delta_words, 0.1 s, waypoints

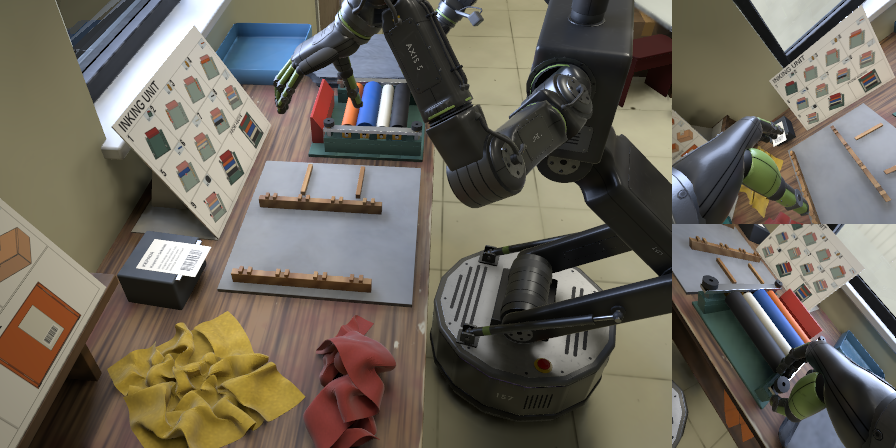R 179 738 1346, 0 100 1, -96 0 -27, 32, tips 15 23 124, 24 70 125, 6 71 126, -10 39 64, -22 39 58. L -48 500 845, -1 100 0, 99 1 -11, 96, tips 15 12 123, 21 -106 124, 4 -106 125, -13 -107 122, -28 -104 102. Base. Camera 829, -3 67 74, 100 5 0

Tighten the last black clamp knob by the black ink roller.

R right 0 ccw 25 open 1t500499500i500501500m500500500r500500501l500500500 L right 0 cw 1 B500500500
